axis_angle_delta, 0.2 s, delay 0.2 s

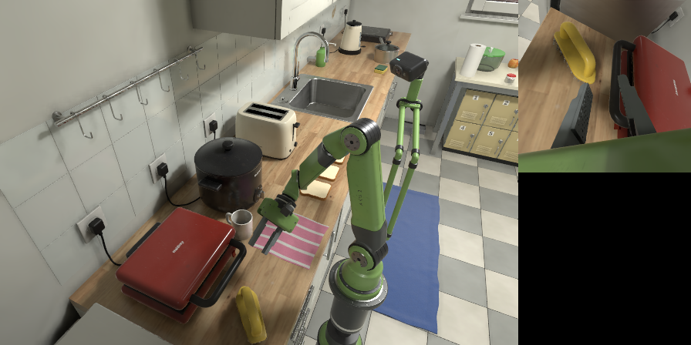R 279 107 1055, 19 83 -52, 75 23 63, 38. Camera 17 647 1797, 34 -71 -62, -90 -43 0

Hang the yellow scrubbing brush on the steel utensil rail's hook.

position: -2.2 5.4 -0.9; rotation: -0.14 -0.61 0.78 18.3
